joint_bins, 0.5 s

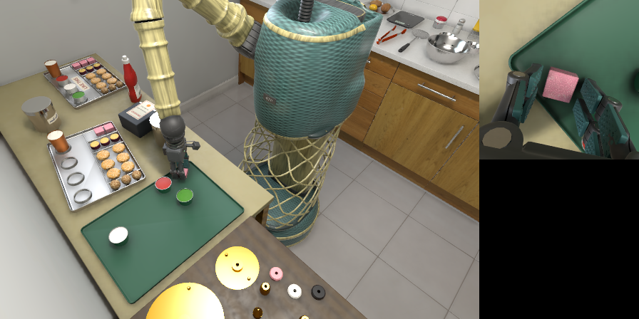R joints 135 8 17 127 121 20 -62, 569 -128 34, 0 0 -100, 81 59 1, 54. Torso joints 609. Base. Camera 978 536 938, -50 -44 -74, -68 73 2

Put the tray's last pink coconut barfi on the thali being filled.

128 127 128 127 131 129 126 83 128 128 128 128
